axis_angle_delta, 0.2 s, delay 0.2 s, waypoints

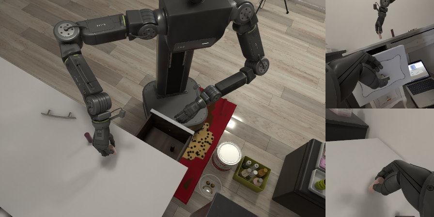R 491 -444 269, 11 21 -97, 90 -44 0, 12, tips 13 26 104, 18 49 106, 3 51 105, -10 44 102, -24 45 92. L 332 -111 114, -7 -63 -77, -61 64 -47, 28, tips 13 -19 104, 18 -60 105, 3 -60 105, -10 -60 102, -23 -62 92. Camera 828 -358 1131, -47 15 -87, 24 97 4

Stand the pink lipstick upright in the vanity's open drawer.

right position: -0.1 0.3 1.2; rotation: 0.83 -0.45 -0.32 0.5; gripper: 0.0; thumb: 0.0 1.0 -0.3; index: -0.1 -0.7 -0.2; middle: 0.0 -0.5 -0.2; ring: 0.0 0.0 0.0; little: 0.0 0.0 0.0
left position: 0.0 0.0 -0.1; gripper: 2.8; thumb: 0.0 0.0 0.0; index: 0.0 0.0 0.0; middle: 0.0 0.0 0.0; little: 0.0 -0.1 0.0
